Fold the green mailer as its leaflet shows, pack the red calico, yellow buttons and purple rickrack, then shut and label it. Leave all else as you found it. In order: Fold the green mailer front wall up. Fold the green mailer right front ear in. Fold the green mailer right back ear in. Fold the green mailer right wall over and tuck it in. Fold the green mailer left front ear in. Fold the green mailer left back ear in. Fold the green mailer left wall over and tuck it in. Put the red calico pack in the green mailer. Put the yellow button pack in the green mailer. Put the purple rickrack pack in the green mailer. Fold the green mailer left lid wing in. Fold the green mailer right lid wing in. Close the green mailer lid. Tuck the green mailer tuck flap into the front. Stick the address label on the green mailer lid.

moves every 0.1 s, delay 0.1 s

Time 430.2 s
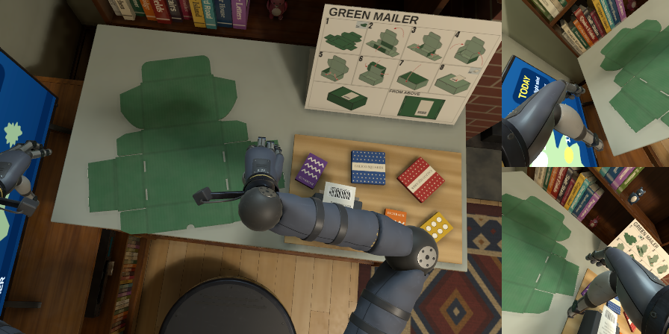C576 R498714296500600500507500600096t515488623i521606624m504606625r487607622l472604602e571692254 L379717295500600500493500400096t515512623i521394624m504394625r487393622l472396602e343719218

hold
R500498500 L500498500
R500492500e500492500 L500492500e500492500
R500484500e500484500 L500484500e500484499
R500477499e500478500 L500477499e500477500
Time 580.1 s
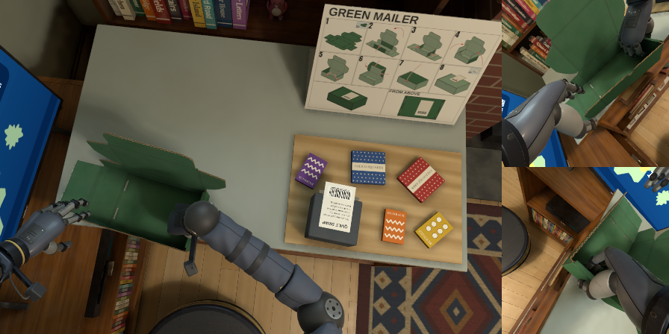C576 R460758269529595497406530514004t517540623i521560625m504559625r488557620l473558608e532716223 L392735265507600501453504412073t521475624i521396625m505378620r488393622l472397603e323702185

R499502498
hold
L502500501
L502500501e507516501
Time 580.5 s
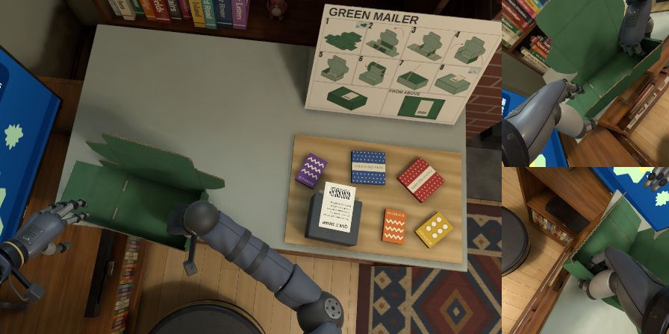C576 R460758269529596497405530514004t517540623i521560625m504559625r488557620l473558608e531716223 L391735264507600501453504412073t521475624i521396625m505378620r488393622l472397603e323701184

Le514532500
Rt499530484m500493497r500499500 Le520540500
Le523540501
Le525538502
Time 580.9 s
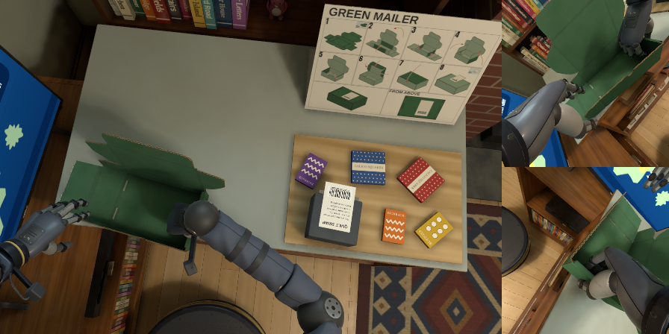C576 R460758269529596497405530514004t517540623i521560625m504559625r488557620l473558608e531716223 L392735264507600501453504412073t521475624i521396625m505378620r488393622l472397603e328712184

Le528536503
Le530534505
Le532532506
Le534530507
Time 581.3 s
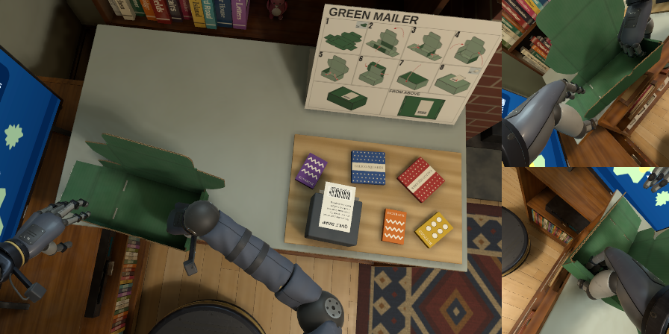C576 R460758269529596497405530514004t517540623i521560625m504559625r488557620l473558608e531716223 L391735264507600501453504412073t521475624i521396625m505378620r488393622l472397603e340728185

Le535527508
Le525517506
hold
hold
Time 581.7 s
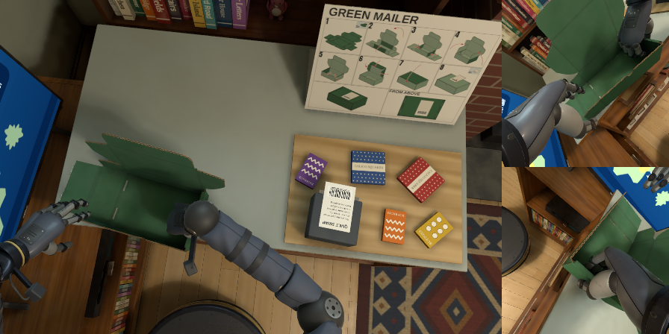C576 R460758269529596497405529514004t517540623i521561625m504559625r488557620l473558608e531716223 L392735264507600501453504412073t521475624i521396625m505378620r488393622l472397603e353739188

R501502500
hold
Rt498529484i500484494 L500500500
R501502500500498499500 L498500498501497498500
R501502500500496499500 L497500496502494496500
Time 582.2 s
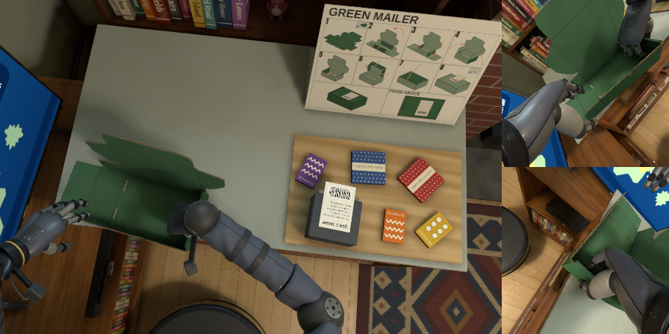C576 R460758269529596497405529514004t517540623i521561625m504559625r488557620l473558608e531716223 L391735264507600501453504412073t521475624i521396625m505378620r488393622l472397603e353739188

R501502500500495499500 L496500494503491494500
R501502500500495499500 L494499494505489492500
R501502500500495499500 L493500493506488492500
R501502500499495499500 L493500492505488492500
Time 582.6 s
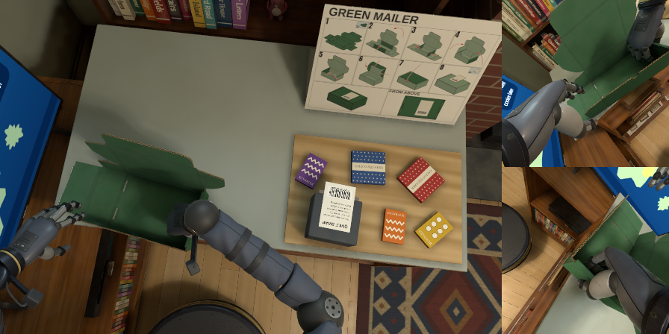C576 R460758269529596499405529509004t517540623i522561625m504559625r488556620l473558608e531716223 L390734262515599507465512407073t521475624i521396625m505378620r488393622l472397603e356742181

R501502500499495499500 L493500492505488492500
R501502500500494499500 L494500493505488492500
R501502500500494499500 L494500493505489493500e521511479
R501502500499495499500 L495500494504491494500e519508483
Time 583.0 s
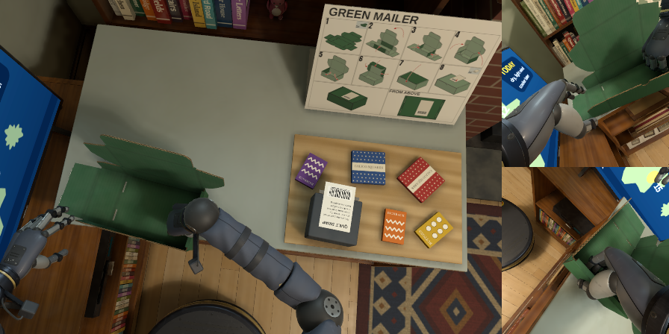C576 R460758269530596501405530503004t518540623i522561625m504558625r488556620l473558608e531715224 L387734260523596517481522404073t521475624i521396625m505378620r488393622l472397603e363747170

R501502500499496499500 L497500497502495497500
hold
hold
Rt496530484r500499500 L500501500500500500500
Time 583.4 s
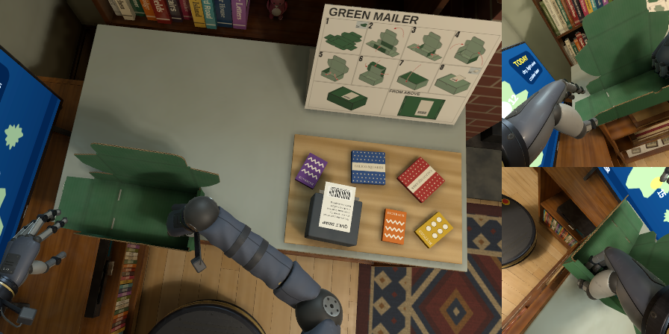C576 R460758269530596502405530497004t517540623i522561625m504558625r488556620l473558608e530715224 L386734258528593524493527404073t521475624i521396625m505378620r488393622l472397603e367749165

hold
hold
R501502499500499499500
R501502499500497499500
R501502498499496499500
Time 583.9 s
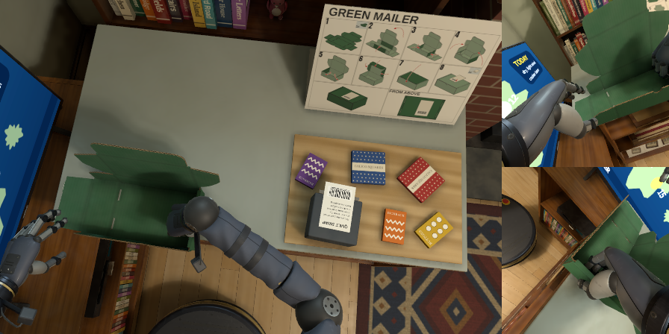C576 R460758269530596503405530497004t517540623i522561625m504559625r488556620l473558608e530715224 L386734258528593524494527404073t521475624i521396625m505378620r488393622l472397603e368750165

R501502497499497499500
hold
hold
hold
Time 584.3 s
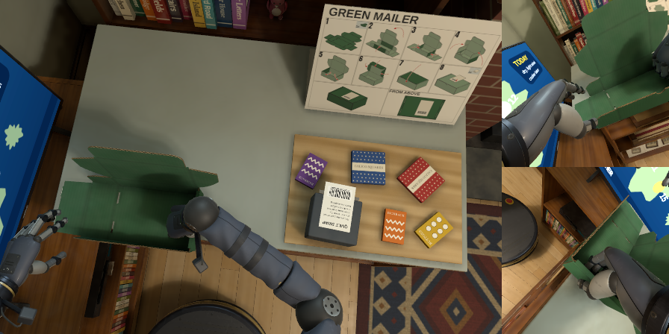C576 R460758269529596503405530494004t517540623i522561625m504558625r488556620l473558608e530715224 L386734258528593524494527404073t521475624i521396625m505378620r488393622l472397603e368750165

R500501499t497516493i499492497m501497498
Rt501500500i500499500m500499500
Rt500499500i500502500m500502500r500502500l500502500
Rt500498500i501503500m500503500r500503500l500503500
Rt499497500i500504500m500504500r500505500l500505500
Rt499491500i500507500m500507500r500508501l500508500
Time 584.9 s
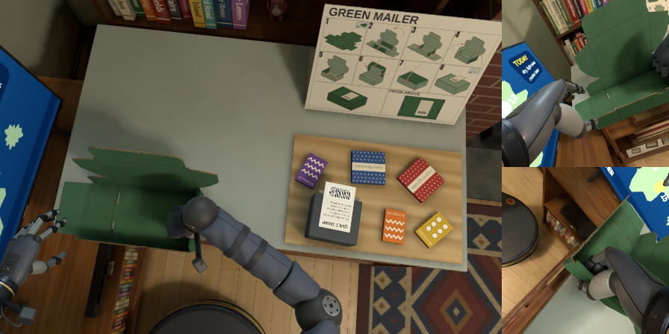C576 R460759269530595503405530493009t518538623i521563625m504560625r488557620l473560608e530715224 L386734258528593524494527404073t521475624i521396625m505378620r488393622l472397603e368750165

Rt498490500i500507500m500505500r500508501l499507501
Rt498492501i500503500m500504501l499506501
Ri500498500r500503501
hold
